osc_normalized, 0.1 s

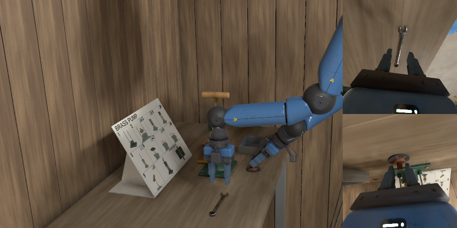R 460 -28 815, 71 1 -70, -1 100 0, 30. L 519 276 868, 1 -1 -100, -100 3 -1, 42. Base. Camera 141 1584 1497, 37 -89 -27, -93 -37 -6

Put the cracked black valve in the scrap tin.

[0.000, 0.000, 0.000, 0.000, 0.000, 0.000, 1.00, 0.000, 0.000, 0.000, 0.000, 0.000, 0.000, 0.10, 0.000, 0.000, 0.000]
